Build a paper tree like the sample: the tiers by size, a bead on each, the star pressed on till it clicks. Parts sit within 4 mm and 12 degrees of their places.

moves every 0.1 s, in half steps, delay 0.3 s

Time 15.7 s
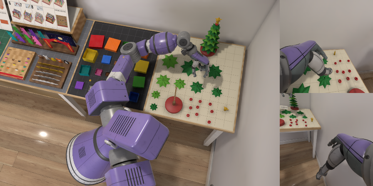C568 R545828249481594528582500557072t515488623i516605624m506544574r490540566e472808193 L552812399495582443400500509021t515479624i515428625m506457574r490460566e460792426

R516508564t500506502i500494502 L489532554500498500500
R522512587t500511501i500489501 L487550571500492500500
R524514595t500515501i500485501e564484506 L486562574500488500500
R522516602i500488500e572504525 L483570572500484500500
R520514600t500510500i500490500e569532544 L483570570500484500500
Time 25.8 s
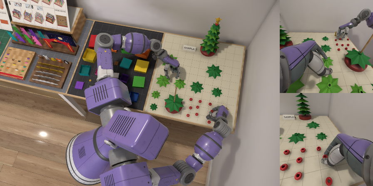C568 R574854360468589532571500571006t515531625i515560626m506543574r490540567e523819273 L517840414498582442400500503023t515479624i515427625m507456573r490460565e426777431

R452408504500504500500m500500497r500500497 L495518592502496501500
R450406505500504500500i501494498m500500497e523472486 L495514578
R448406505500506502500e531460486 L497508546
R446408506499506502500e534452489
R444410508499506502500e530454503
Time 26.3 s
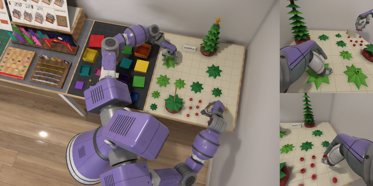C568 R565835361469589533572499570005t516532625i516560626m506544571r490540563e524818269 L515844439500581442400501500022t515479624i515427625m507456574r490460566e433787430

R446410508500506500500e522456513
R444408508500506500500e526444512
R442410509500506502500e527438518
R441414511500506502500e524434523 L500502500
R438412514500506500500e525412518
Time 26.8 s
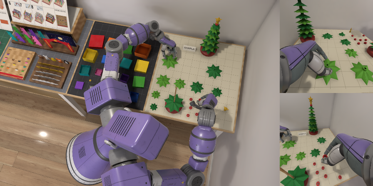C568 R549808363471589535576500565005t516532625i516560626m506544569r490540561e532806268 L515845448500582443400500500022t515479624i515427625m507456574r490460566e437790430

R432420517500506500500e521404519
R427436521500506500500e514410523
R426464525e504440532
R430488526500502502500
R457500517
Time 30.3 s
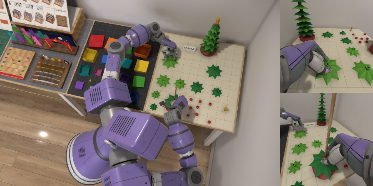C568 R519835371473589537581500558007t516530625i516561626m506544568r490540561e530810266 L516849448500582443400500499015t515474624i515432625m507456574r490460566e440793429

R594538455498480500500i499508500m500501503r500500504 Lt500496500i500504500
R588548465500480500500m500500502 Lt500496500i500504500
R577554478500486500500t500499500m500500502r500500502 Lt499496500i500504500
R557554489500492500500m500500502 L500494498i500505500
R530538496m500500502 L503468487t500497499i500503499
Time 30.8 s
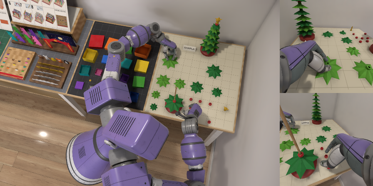C568 R536838359471589535577500564018t515523625i515569625m506544570r490540563e532804250 L516850447500582443400500499007t515468624i516437625m507456574r490460566e440793429

R510514499m500500502 L505436472t501493498i501506498m500500499r500500499
L506414459500502500500t502489496i502510496m500500497r500500497
L507406449t502488496
L510404444498504500500t502488496i502511496m500500497r500500497
L510406442498504499500m500500497r500500497
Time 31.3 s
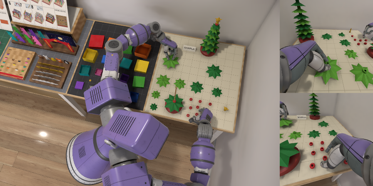C568 R551850355467589532570501571022t515521625i515572626m506544573r490540566e532805249 L516845446500582443400500500003t515466625i516440626m507456574r490460566e436788430

L509404440498504499500m500500497
L509408440500504500500m500500497r500500497
L509408438500506500500
L509410438m500500497r500499497
L510412435498504500500
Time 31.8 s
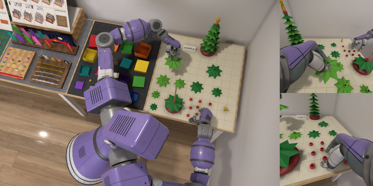C568 R551850355467589532570500571022t515521625i515572626m507543574r490540566e532805249 L519818430499582443400500503001t515465624i516441625m507456569r490460561e427774432

L509414432498504500500
L508416428498504500500m500500497r500499499
L505418424e528512503
L504426418e532510502
L500434413m500499499r500499499e540506502
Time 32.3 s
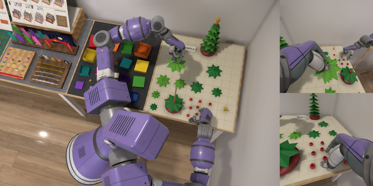C568 R551850355467589532570500571022t515521625i515572626m507543574r490540566e532805249 L521793412496582443400500507001t515465624i516441625m507456566r490459557e428772432

L495454406e531506500
L489476400
L484498405
L483514424
L489512455
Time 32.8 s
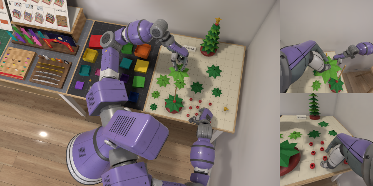C568 R551850355467589532570501571022t515521625i515572626m507543574r490540566e532805249 L521775389495582443400499508002t515465624i516441625m507455563r490457556e437775432

hold
hold
hold
hold
L498518500
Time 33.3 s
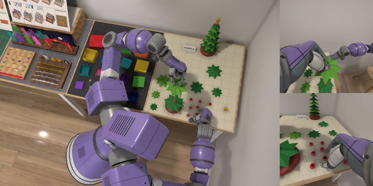C568 R551850355467589532570500571022t515521625i515572626m507543574r490540566e532804249 L518776372495582443400500507002t515465624i516441625m507455563r490457556e439775432

L496538501
L496540501
L498536500
L500552500t503489497
L502572500
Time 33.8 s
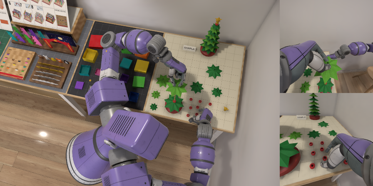C568 R551850355467589532570500571022t515521625i515572626m507543574r490540566e532804249 L518780372495582443400499508002t515465624i516441625m507455563r490457556e436775432

L500590500
L500604500
L500610500
L500610500
L500604500
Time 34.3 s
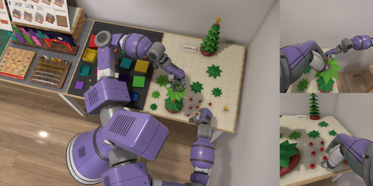C568 R551850355467589532570500571022t515521625i515572626m507543574r490540566e532804249 L518794372495582443400500508002t516465624i516441625m507455563r490457556e428772432

L500596500
L500576500
L500556500502500500500
L498530500
hold
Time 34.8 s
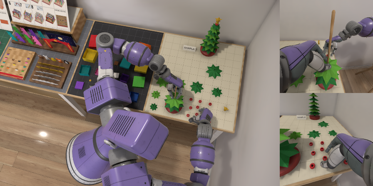C568 R551850355467589532570500571022t515521625i515572626m507543574r490540566e532804249 L518823372495582442400500508002t517465624i516441625m507455563r490457556e428777431

L500500500
hold
R500502500t500503500i500496500 Lt501491497i501508497
R501510504t500506500i500494500 Lt500497499i500503499
R503520505i500494500 Lt500501500i500499500
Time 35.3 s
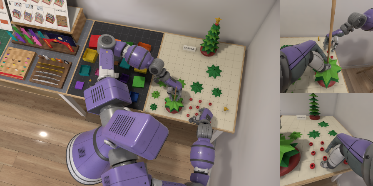C568 R551850355467589532570500571022t515521625i515572626m507543574r490540566e532804249 L518833372495582443400500508002t517465624i516441625m507455563r490457556e428780431

R503522505t500505500i500493500 Lt500502500i500499500
R502518501t500505500i500493500 L501498506500498500500t500502500i500498500
R500510500t500505500i501493500 L510492531t500502500i500498500
Rt500505500i501493500 L523490558502496500500t500506500i500495500m500500502r500501502
Rt500505500i501493500 L544498573504490499500t499511500i499489500r500501505
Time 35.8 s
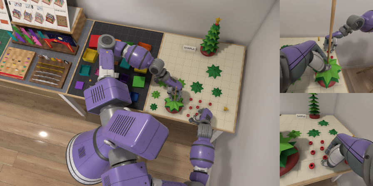C568 R551852356467589532570500571014t515526625i515567626m507544574r490540566e531806251 L518832372495582443400500508004t517466625i516439625m507455563r490457556e428780431

Rt500502499i500496499 L563508577504482499500i499491500m500501507r500501505e527528499
Rt500505498i501495497m500500498r500500498 L576516571504478499500m499500506r500501506e541538498
Rm500500497r500500497 L580520564506476500500m499500506r500501505
Rt500507499i501494499 L581520560509474502500m499501505r500501504
R500496500m500500497r500500497 L583520559508474500500m500501504
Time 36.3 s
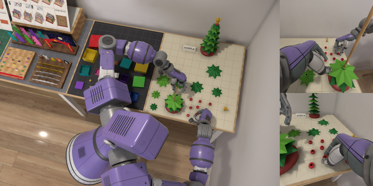C568 R551854356467589532570500571006t515530625i516559627m507544574r490540566e531806251 L527832387500583444400500500019t516476625i515430625m507455565r490458560e431782431

R494468501 L585520559508474500500r500500501
R488436503e515470494 L587520558509472502500r500500501
R481410505i501493498m500500498r500501499e519458495 L589520556509474502500m500500501
R475402506e518458499 L586520554506476500500
R471392509e517456504 L587522558506478500500
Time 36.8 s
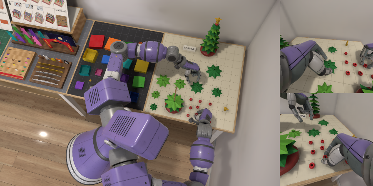C568 R551851356467589532570500571005t515531625i516559627m507544570r490540562e531806250 L549837404511586450403500478022t515479624i515427625m506457573r490460565e446794428

R471396509500502500500e517456508 L585522559506484500500
R468394510500504500500e518452514 L580522554504490499500
R467400508500506500500e516452521 L563520544
R466400511500508500500e514448523 L536512526
R464400511500510500500e513442528 L513504509
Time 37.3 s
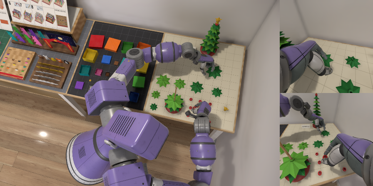C568 R544824358468589533571500570005t515531625i516558626m507544568r490541561e536794251 L573843420518589458409499459022t515479624i515427625m506457574r490460566e468800420

R458400515500510500500 L502502501
R457402517500510500500
R450404523500510502500t502506499
R445418528500508502500
R442448538500506500500
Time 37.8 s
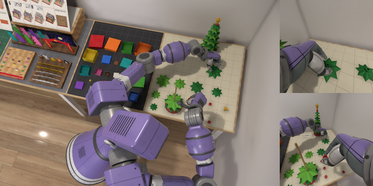C568 R535797361471589535577499564005t515531625i516558626m507544568r490541561e540780257 L582846426520589458410500457022t515479624i515427625m506457574r490460566e479799414

R444478541500506500500e493464560
R466496527
R490500509
hold
hold
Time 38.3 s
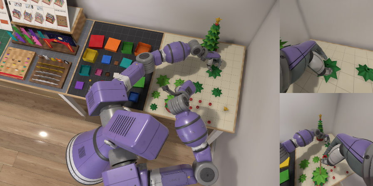C568 R520780370474589537581500558005t516531625i516558626m507544568r490541561e540766272 L582846426520589459410500457022t515479624i515427625m506457574r490460566e479799414

R500512500
R498526500
R500544500
R500560500
R500580500
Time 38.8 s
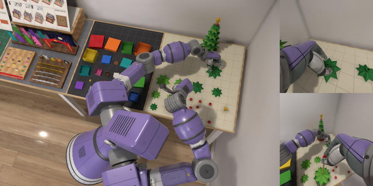C568 R519781371474589537582500558005t516531625i516558626m507544568r490541561e540766274 L582846426520589459410500457022t515479624i515427625m506457574r490460566e479799414

R500598500e498556486
R500606500e496558485
R500608500e492564485
R500606500e488564486
R500600500e486558487
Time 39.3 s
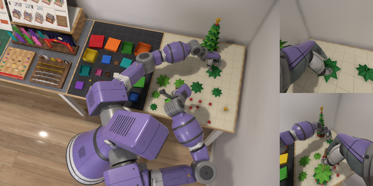C568 R519799371474589537582500558005t516531625i516558626m507544568r490541561e540778271 L582846426520589459410500457022t515479624i515427625m506457574r490460566e479799414

R500576500
R500554498
R500526500
R500508500
hold
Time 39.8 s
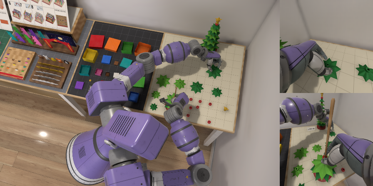C568 R518824371473589537581500558005t516531625i516558626m507544568r490541561e537793268 L582846426520589459410500457022t515479624i515427625m506457574r490460566e479799414

hold
Rt500503499i500497499 L502510501t500495500i500505500
Rt500499500i500499500 L505518503
R500500500500498500500i500501500 L504520501t500495500
R503500497t500498500i500502500 L502516501t500495500i500505500
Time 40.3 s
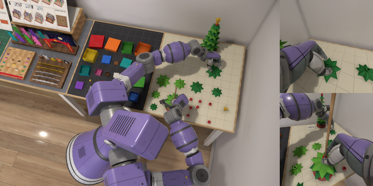C568 R518829371474589538582500558005t516531625i516558626m507544568r490541561e536796267 L582846426520589459410500457022t515479624i515427625m506457574r490460566e479799414

R519500477500498500500t500498500i500502500 L500510500i500505500
R538502455500494500500t500497500i500503500 Lt499496500i500505500
R552518443500484500500t500493499i499509499m500500502r500499502 Lt499496500i500505500
R560540443500476500500t500491499i499512499r500499504e500486419 Lt499496500i500505500
R557562450500478500500t500494499m500500502 Lt500495500i500505500
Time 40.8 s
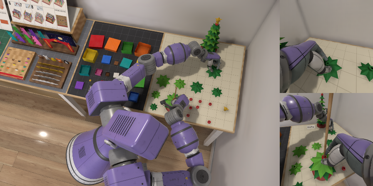C568 R520829369473589537581500559008t516528625i516560627m507544568r490541561e537795265 L583850427520589459410500457011t516471625i515434625m506457574r490460566e481800412

R550570462500488500500t500498500m500500502r500500503 L500500502t500495500i500505500
R539572474i500501500m500500502 Lt500499500i500502500
R529564484m500500502 L500496498t501495498i501506498m500500499r500500499
R515538494m500500502r500500501 L492470492t501491496i502510496m500500497r500500497
L480442485t501488496i502511496
